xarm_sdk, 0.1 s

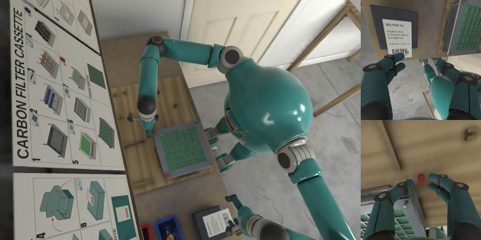R 507 -156 48, 0 0 -100, -30 -95 0, 30, tips 0 -24 146, 12 23 146, -12 23 146. L 370 306 186, 0 -33 -94, -14 -93 33, 67, tips 0 43 145, 12 -41 147, -12 -41 146. Base. Camera 630 204 1004, -27 -32 -91, -90 42 11
right.set_servo_cartesian([507.1, -156.2, 48.3, -180.0, 0.2, -17.7])
right.set_gripper_position(200)
right.move_thumb(0.0, -23.7, 145.6)
right.move_index(11.5, 23.2, 146.4)
right.move_middle(-11.5, 23.0, 146.4)
left.set_servo_cartesian([370.5, 305.7, 186.1, 160.8, -2.6, -7.4])
left.set_gripper_position(451)
left.move_thumb(0.0, 42.8, 145.4)
left.move_index(11.5, -41.3, 146.6)
left.move_middle(-11.5, -41.2, 146.4)
base.move(0.0, 0.0, 0.0)

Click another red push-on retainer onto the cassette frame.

right.set_servo_cartesian([506.1, -155.2, 35.3, -180.0, 0.2, -17.7])
right.set_gripper_position(137)
right.move_thumb(0.0, -18.7, 145.6)
right.move_index(11.5, 19.2, 146.4)
right.move_middle(-11.5, 18.0, 146.4)
left.set_gripper_position(449)
left.move_thumb(0.0, 42.5, 145.8)
left.move_index(11.5, -40.8, 146.8)
left.move_middle(-11.5, -40.8, 146.7)
base.move(-0.1, 0.0, 0.0)
